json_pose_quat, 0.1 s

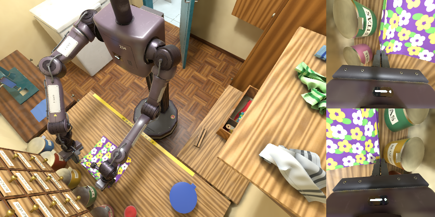R 702 -32 933, 43 21 -88, 90 -1 44, 2. L 703 208 934, 47 -7 -88, -88 0 -47, 3. Base. Camera 481 486 1879, -33 -25 -91, -54 84 -4
{"right": {"position": [0.702, -0.032, 0.933], "rotation": [0.088, 0.672, 0.698, 0.232], "gripper": 0.002}, "left": {"position": [0.703, 0.208, 0.934], "rotation": [0.146, -0.679, 0.692, -0.197], "gripper": 0.003}, "base": [0.000, 0.000, 0.000]}

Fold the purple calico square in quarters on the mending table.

{"right": {"rotation": [0.088, 0.672, 0.698, 0.231], "gripper": 0.000}, "left": {"position": [0.703, 0.209, 0.935], "gripper": 0.005}}
